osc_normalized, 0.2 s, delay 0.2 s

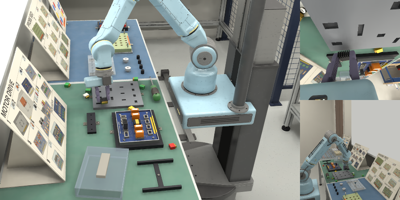R 497 181 45, -5 27 -96, -99 -17 0, 27. Base. Camera 562 1447 852, -16 -83 -54, -99 16 4

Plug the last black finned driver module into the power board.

[-0.007, -0.070, -0.005, 0.003, 0.000, 0.255, 1.00, 0.000, 0.000, 0.000]
